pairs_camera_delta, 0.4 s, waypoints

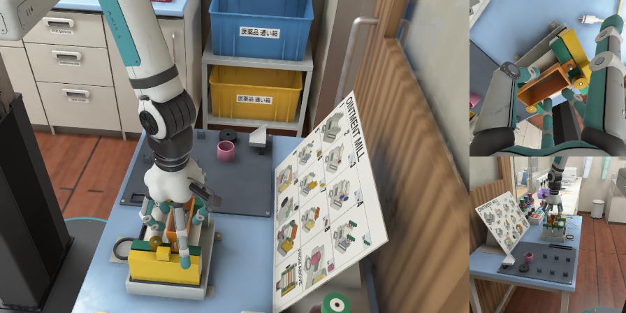R -110 118 833, -2 74 67, -100 -8 5, 54, tips 0 -35 146, 107 -35 135, 20 28 146, -20 28 146, -104 -34 136. Base. Camera 776, 4 -75 -66

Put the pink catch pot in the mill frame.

position x=+1 y=-17 z=-16 grip=+1 thumb thumb_x=+0 thumb_y=+0 thumb_z=+0 index index_x=+6 index_y=-2 index_z=-5 middle middle_x=+0 middle_y=+0 middle_z=+0 ring ring_x=+0 ring_y=-1 ring_z=+0 little little_x=-8 little_y=-3 little_z=-6
